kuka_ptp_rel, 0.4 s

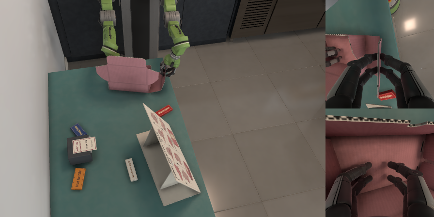R joints -13 8 46 48 58 -120 -32, 557 -15 25, 1 30 -95, 2 95 30, 35, tips 18 -25 146, 18 26 146, -18 26 146, -18 -26 147. L joints 13 0 62 48 79 -149 -36, 533 225 88, 0 -30 -95, 1 95 -30, 0, tips 19 5 146, 18 -7 146, -18 -7 146, -18 5 146. Torso joints 665. Base. Camera 1804 252 1428, -60 -1 -80, -8 100 4

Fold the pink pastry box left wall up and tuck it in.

R: GRIP(44.2)
L: PTP_REL {A1 -8.04, A2 -2.89, A3 10.25, A4 -3.26, A5 -0.84, A6 -3.97, A7 10.37}
